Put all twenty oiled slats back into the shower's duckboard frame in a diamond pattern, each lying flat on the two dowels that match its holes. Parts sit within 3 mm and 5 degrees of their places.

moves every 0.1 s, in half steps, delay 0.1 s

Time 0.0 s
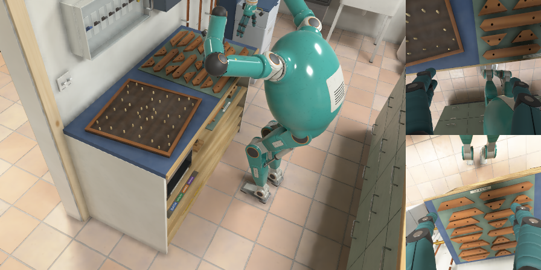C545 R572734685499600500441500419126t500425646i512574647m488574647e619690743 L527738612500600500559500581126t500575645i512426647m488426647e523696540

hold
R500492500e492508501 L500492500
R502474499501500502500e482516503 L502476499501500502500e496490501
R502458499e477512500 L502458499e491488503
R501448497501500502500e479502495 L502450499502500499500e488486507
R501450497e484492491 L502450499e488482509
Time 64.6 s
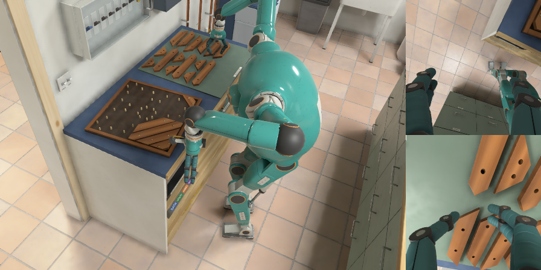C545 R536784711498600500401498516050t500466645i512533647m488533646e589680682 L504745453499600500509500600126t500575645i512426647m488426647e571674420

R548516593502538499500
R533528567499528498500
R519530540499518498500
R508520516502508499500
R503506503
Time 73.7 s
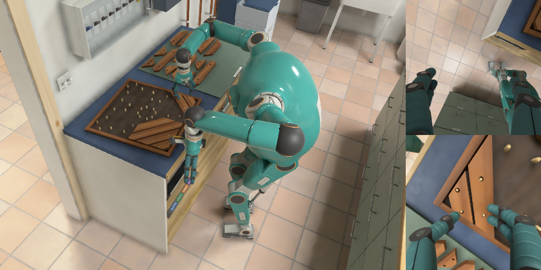C545 R493784607504600503405504469049t500466645i512533647m488532647e527723671 L504745453499600501509500600126t500575645i512426647m488426647e571675421

R550498624499544503500
R550498624499546503500
R550500622499546503500
R550500622501546502500
R550502622501544502500
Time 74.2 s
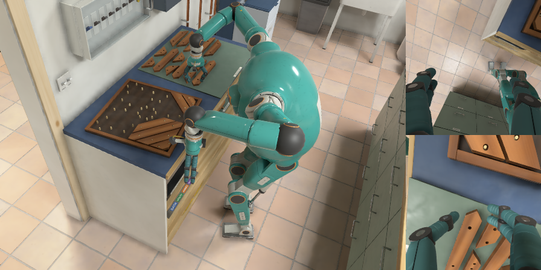C545 R507784640501600500401501512050t500466646i512533647m488532647e560706688 L505745453499600501509500600126t500575645i512426647m488426647e571675421

R546508617501542504500
R541516604501538504500
R530528576501530502500
R517532545501520502500
R507520519
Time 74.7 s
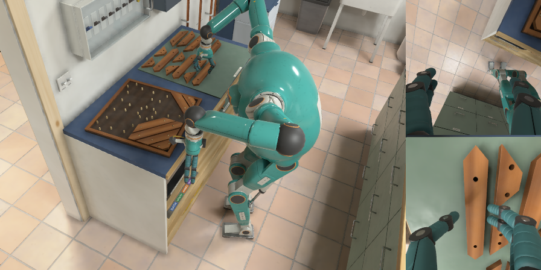C545 R516789663499600500409499541050t500466646i512533647m488532647e576692688 L505745453499600500509500600126t500575645i512426647m488426647e571675421

R502506506
hold
hold
R499508498
R497518499
R500518500
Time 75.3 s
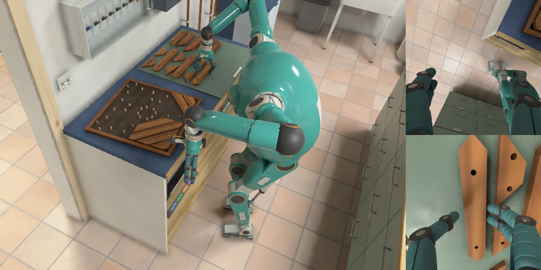C545 R516791664499600501409498542050t500466646i512533647m488532647e575693688 L505745453499600500509500600126t500575645i512426647m488426647e571675421

R500514500
R501512497
R503510497
R502506499
hold
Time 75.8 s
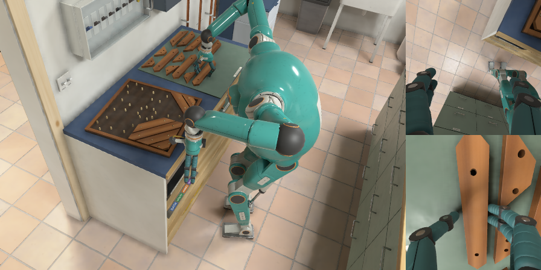C545 R516795664499600501409498542050t500466646i512533647m488533647e574695688 L504745453499600500509500600126t500575645i512426647m488426647e571675421

R500500500
hold
Rt500504500i500496500m500496500
Rt500505500i500495500m500495500
Rt500505500i500495500
Rt500505500i500495500m500495500
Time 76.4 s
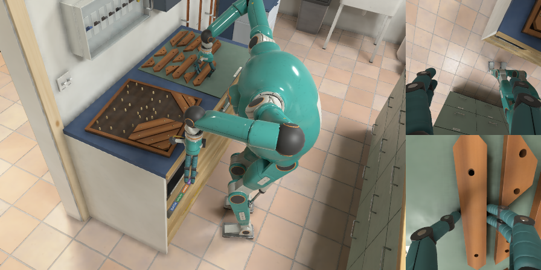C545 R516795664499600501409499542043t500469646i512529647m488529647e574695688 L505745453499600500509500600126t500575645i512426647m488426647e571675421

Rt500506500i500495500m500495500
Rt500504499i500497499m500497499
Rt500512497i500492498m500492498
Rt500519494i500486496m500487496
R500496500t500521493i500485496m500485496
R499476498t500521493i500484496m500484496
R494452489502498499500
R478446457501486497500i500483495
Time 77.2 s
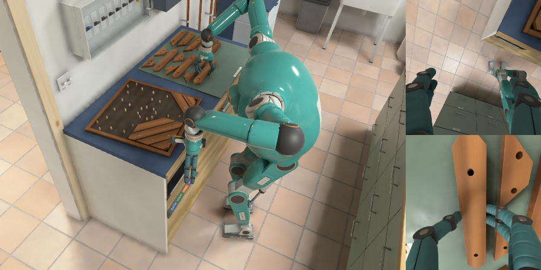C545 R516790663499600501409498541038t500472645i512528647m488528646e575692688 L504745453499600500509500600126t500575645i512426647m488426647e571675421

R463454422499474498500
R451474397499466496500e427562506
R445490386499462496500
R441498381499460496500
R443500380501462497500
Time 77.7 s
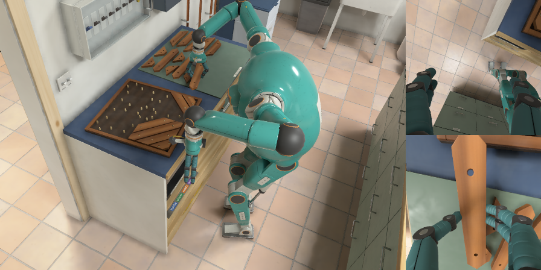C545 R503783636501600500401501512038t500472645i512527646m488528647e555709687 L504745453499600500509500600126t500575645i512426647m488426647e571675421

R443500380501462497500
R443500380499462498500e381556433
R443500380499460498500e387542420
R443502380501460497500e393536407
R445506386501462497500e404530403
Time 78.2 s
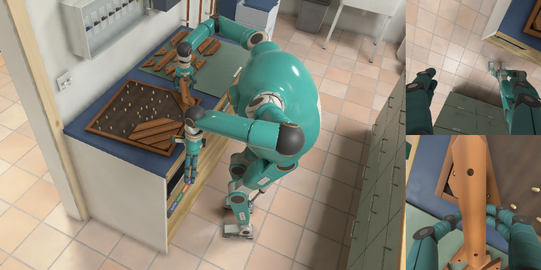C545 R488783604504600502403504475038t500472645i512527646m488528647e523724668 L504745453499600500509500600126t500575645i512426647m488426647e571675421

R450508395499466498500e422522405
R464516420499474498500
R475522445500482500500
R488518474
R495506493
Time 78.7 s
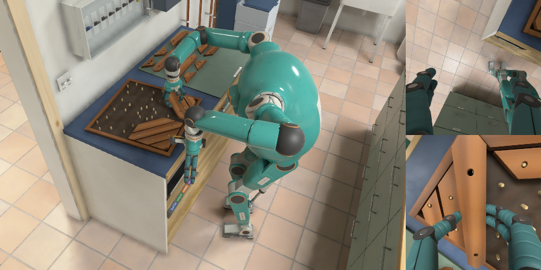C545 R479787585505600504411506456038t500472645i512527646m488528647e510729650 L504745453499600500509500600126t500575645i512426647m488426647e571675421

hold
hold
hold
R500504500501500502500
R500508500503502501500
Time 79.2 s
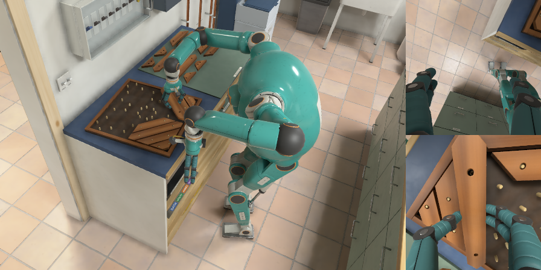C545 R479788585504600504410505456038t500472645i512527646m488528647e510729650 L504745453499600500509500600126t500575645i512426647m488426647e571675421

R500510500
R500510500
R500510500
R500508500
R500506500
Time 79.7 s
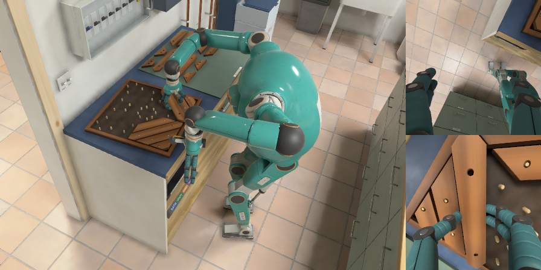C545 R478790585504600505410506457038t500472645i512527646m488528647e510730650 L504745453499600500509500600126t500575645i512426647m488426647e571675421

hold
hold
R500500500
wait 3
Rt500515496i500488497m500487497
Rt500505499i500496499m500496499
Rt500499500i500501500m500501500
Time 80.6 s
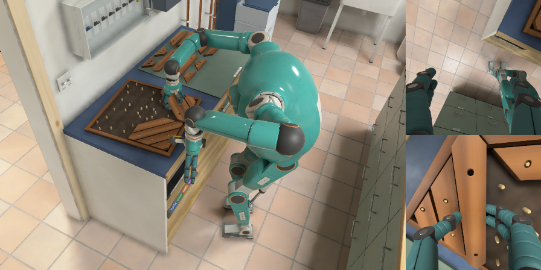C545 R478790585504600505410506457038t500472645i512528647m488528647e510731650 L505745453499600500509500600126t500575645i512426647m488426647e571675421

Rt500498500i500502500m500502500
Rt500497500i500503500m500503500
Rt500496500i500504500m500504500
Rt500496500m500503500
Ri500502500
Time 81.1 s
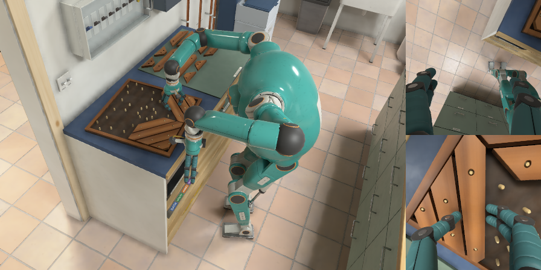C545 R479790585504600505410506457046t500468645i512532647m488532647e510731650 L504745453499600500509500600126t500575645i512426647m488426647e571675421

R501496502
R503480507
R507464519500502500500
R518466555498508501500
R532480593498514501500
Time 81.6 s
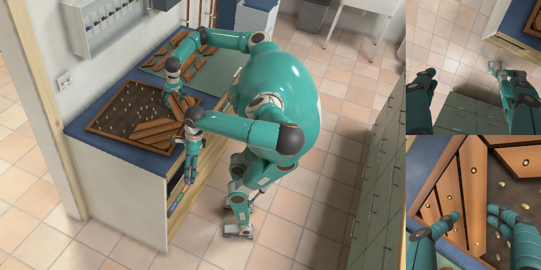C545 R480785588504600504410505458049t500466645i512533647m488533647e513727655 L504745453499600500509500600126t500575645i512426647m488426647e571675421

R541492615500518500500
R543498621501520502500
R543500623501522502500
R543500623498522501500e603450577
R543500623498520501500
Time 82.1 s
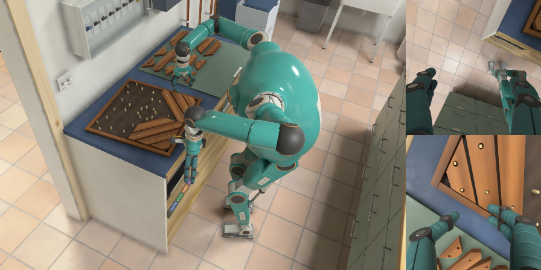C545 R491784620503600503403503475049t500466645i512533647m488533647e538719679 L504745453499600501509500600126t500575645i512426647m488426647e571675421

R543500623500520500500
R543500623500522500500
R543500623498522501500
R543500623499522503500
R542498623501520502500
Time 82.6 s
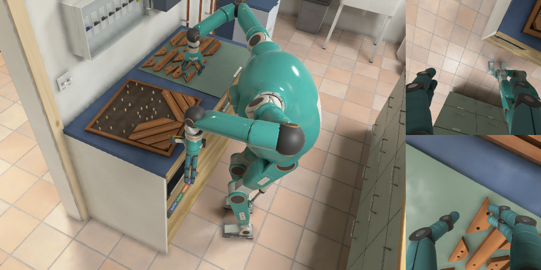C545 R502784653502600501400502494049t500466645i512533647m488533647e565701689 L504745453499600501509500600126t500575645i512426647m488426647e571675421

R543498623501520502500
R543500623501522502500
R543500623501522502500
R542500623500520500500
R542500623501520502500
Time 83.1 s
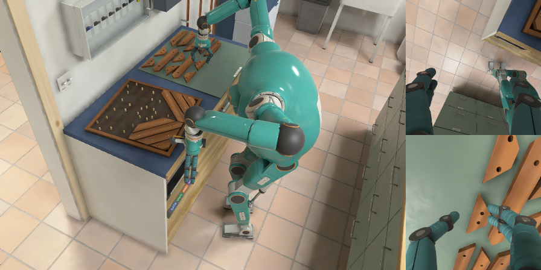C545 R514784686500600501401500514049t500466645i512533647m488533647e579687686 L505745453499600500509500600126t500575645i512426647m488426647e571675421

R543500623501522502500
R544498624501522502500
R543502623501520502500
R541508617501520502500
R537516606503518501500
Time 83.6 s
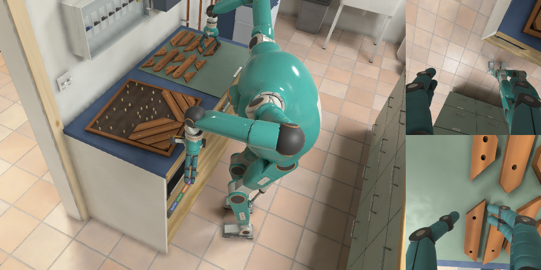C545 R526784719499600500405499533049t500466645i512533647m488533647e580687686 L505745453499600500509500600126t500575645i512426647m488426647e571675421

R529524577503514501500
R517530547500510500500
R508522522
hold
hold
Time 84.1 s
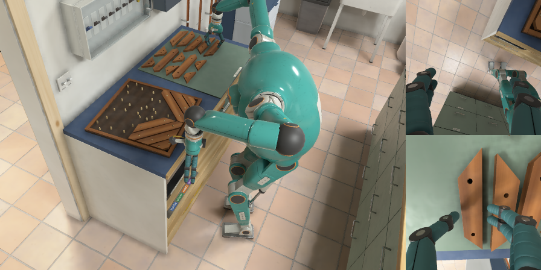C545 R531790734498600500409498542049t500466645i512533647m488533647e578693688 L504745453499600500509500600126t500575645i512426647m488426647e571675421

hold
R503510497502500499500
R505520496
R503522497
R499516498
